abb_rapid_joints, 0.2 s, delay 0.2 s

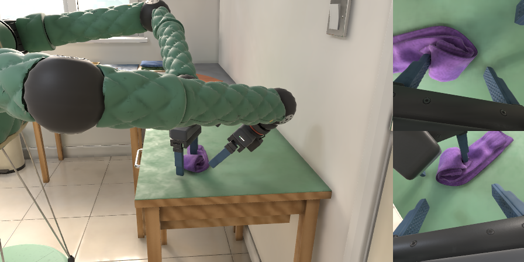R joints 91 40 -103 79 131 -95 -115, 805 -228 835, -58 33 -74, 49 87 0, 106. L joints 100 5 -111 92 98 -72 59, 710 -204 802, 2 5 -100, -43 -90 -5, 91. Torso joints 554. Base. Camera 671 -1067 1220, 7 93 -35, 100 -8 0
T_ROB_R: MoveAbsJ [91.1,40.3,-103.2,78.6,131.3,-95.1,-115.0], vmax, fine, tool0;
T_ROB_R: g_MoveTo 106.2;
T_ROB_L: MoveAbsJ [100.4,4.6,-111.4,92.0,98.2,-71.8,58.7], vmax, fine, tool0;
T_ROB_L: g_MoveTo 90.6;
Set_torso [553.8];
Set_base [0.0,0.0,0.0];

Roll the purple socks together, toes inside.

T_ROB_L: MoveAbsJ [100.5,3.8,-111.4,91.8,97.9,-72.0,59.5], vmax, fine, tool0;
T_ROB_L: g_MoveTo 80.0;
Set_base [0.1,-0.1,0.0];
